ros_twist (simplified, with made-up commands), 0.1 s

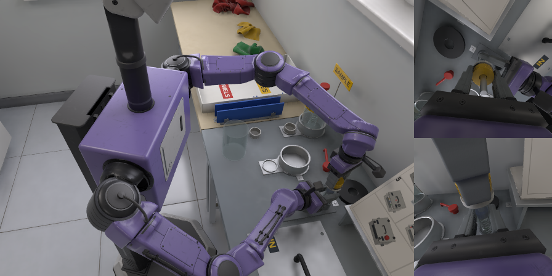R 629 106 85, 77 56 -29, 59 -81 0, 31. L 625 103 157, 0 -1 -100, -72 -70 0, 44. Base. Camera 346 -527 962, -15 66 -74, 97 23 0

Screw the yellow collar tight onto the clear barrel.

right_twist: {linear: {x: 0.000, y: 0.000, z: 0.000}, angular: {x: 0.00, y: 0.00, z: 0.00}}
right_gripper: {position: 0.026}
left_twist: {linear: {x: 0.000, y: 0.000, z: 0.000}, angular: {x: -0.01, y: -0.01, z: -2.01}}
left_gripper: {position: 0.038}
cmd_vel: {linear: {x: 0.000, y: 0.000}, angular: {z: 0.00}}
